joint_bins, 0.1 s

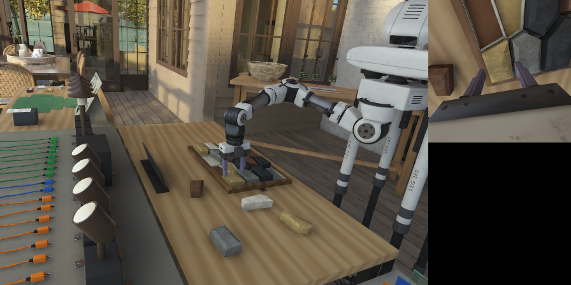R joints 67 105 -100 97 106 -82 117, 719 -178 59, -8 0 -100, -100 0 8, 65. Torso joints 584. Base. Camera 1261 737 564, -41 -84 -35, -91 41 8

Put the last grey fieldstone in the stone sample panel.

128 129 129 128 129 127 128 150 128 128 128 128
